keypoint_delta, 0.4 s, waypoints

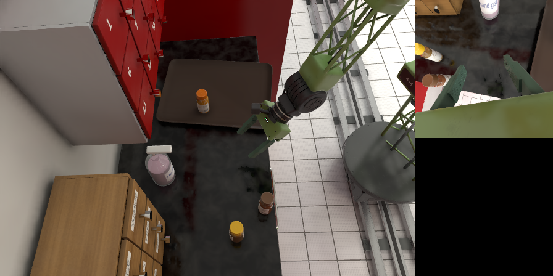R 51 887 485, -64 73 -23, -34 -1 94, 80. Camera 1030, -7 86 50, 100 8 0

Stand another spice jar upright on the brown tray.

R566512367535500477497501458
